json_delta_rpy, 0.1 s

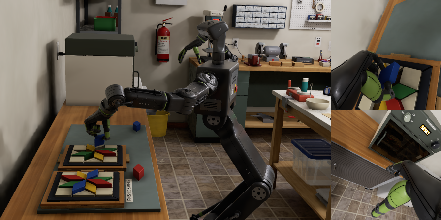R 249 -319 261, -1 0 -100, 97 26 -1, 96, tips 15 -12 123, 21 106 124, 4 106 125, -13 107 122, -28 104 102. L 330 701 76, -1 1 -100, -93 37 1, 18, tips 17 -24 106, 17 -69 107, 7 -45 62, -10 -43 56, -22 -42 51. Base. Camera -382 2106 615, 29 -92 -25, -95 -31 4

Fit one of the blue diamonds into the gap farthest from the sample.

{"left": {"position": {"x": 0.3, "y": 0.4, "z": -1.0}, "rotation": {"roll": -0.5, "pitch": -0.6, "yaw": -0.2}, "grip": 0.03}}
